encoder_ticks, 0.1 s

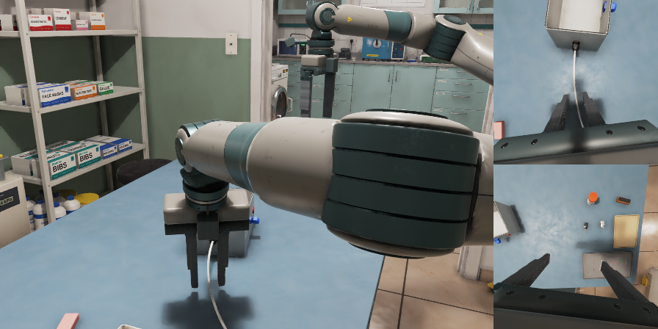R joints 116 21 -103 67 -67 97 -136, 706 -155 215, 0 0 -100, 0 -100 0, 128. L joints 117 59 -122 95 -73 67 -19, 641 404 37, 15 -17 -97, -75 -66 0, 34. Torso joints 535. Camera 227 910 453, 53 -79 -31, -83 -55 1
3370,2292,874,2812,1291,3147,504,128,3374,2718,655,3128,1218,2813,1834,34,535

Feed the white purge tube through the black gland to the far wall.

3370,2293,874,2813,1291,3147,504,128,3375,2716,654,3130,1213,2812,1838,0,535
